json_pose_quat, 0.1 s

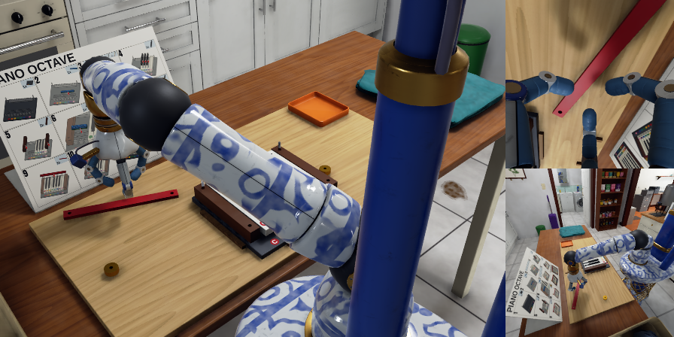R 622 83 67, -2 -1 -100, 95 -30 -1, 40, tips 0 -28 133, 24 14 133, -25 14 133. Base. Camera -242 447 765, 62 -51 -59, -65 -76 -2
{"arm": {"position": [0.622, 0.083, 0.067], "rotation": [0.003, -0.805, -0.593, 0.008], "gripper": 0.040, "thumb": [0.000, -0.028, 0.133], "index": [0.024, 0.014, 0.133], "middle": [-0.025, 0.014, 0.133]}, "base": [0.000, 0.000, 0.000]}

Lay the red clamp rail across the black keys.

{"arm": {"position": [0.631, 0.090, 0.045], "rotation": [0.002, -0.832, -0.554, -0.001], "thumb": [0.000, -0.029, 0.132], "index": [0.025, 0.014, 0.132]}}
